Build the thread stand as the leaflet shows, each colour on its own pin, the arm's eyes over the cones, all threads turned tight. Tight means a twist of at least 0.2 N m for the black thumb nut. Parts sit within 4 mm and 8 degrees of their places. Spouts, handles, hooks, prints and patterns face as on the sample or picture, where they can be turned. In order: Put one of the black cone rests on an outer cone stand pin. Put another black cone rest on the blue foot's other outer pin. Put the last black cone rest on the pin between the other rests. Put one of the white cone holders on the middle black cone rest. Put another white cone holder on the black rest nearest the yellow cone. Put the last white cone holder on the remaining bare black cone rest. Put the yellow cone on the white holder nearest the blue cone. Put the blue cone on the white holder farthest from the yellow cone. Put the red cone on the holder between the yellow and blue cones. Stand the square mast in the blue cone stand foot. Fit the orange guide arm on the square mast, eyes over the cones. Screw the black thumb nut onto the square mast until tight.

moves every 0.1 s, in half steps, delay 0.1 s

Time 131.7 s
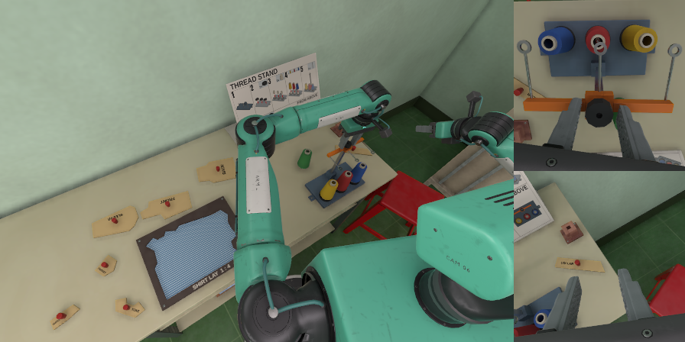C557 R655656398488571569599500517041e729653307 L594675390500600500410500456039e508628353

L499498498500390500500
L499498498502390501500
L499498498502390501500
L497498497502390501500
L497498497500390500500e502510501
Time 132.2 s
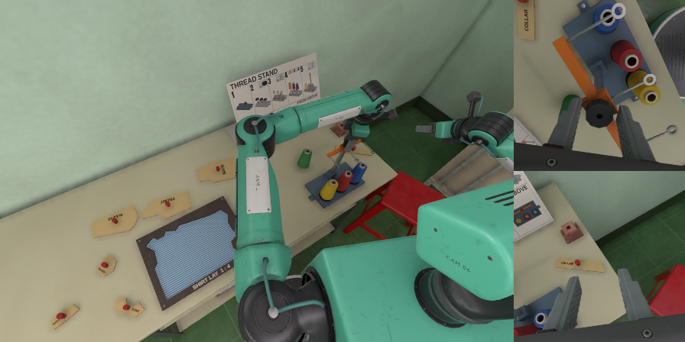C557 R655656398488571569599500517041e729653307 L594675390500600500504500400039e508628353

L499498498500390500500
L499498498502390501500
L499496498502390501500
L499498498502390501500
L499498498502390501500
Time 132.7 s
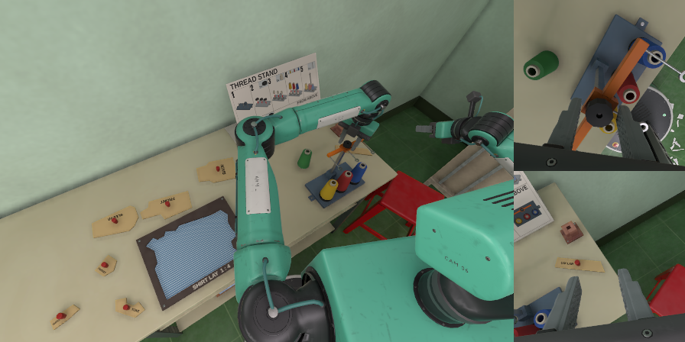C557 R655656398488571569599500517041e729653307 L594675390501600500588500453039e508629353

L499498498502390501500
L499498498500390500500
L499498498500390500500
L497498497502390501500e504508501
Re500504500 L497498497502390501500
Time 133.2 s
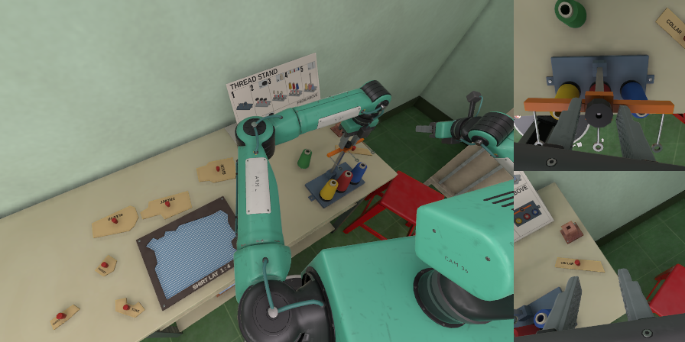C557 R655656398488571569599500517041e729653307 L594675390500600500590500544039e508629353

L499498498500390500500
L499498498500390500500
L499500498502390501500e506514500
L499498498502398501500
L497498495500436500500
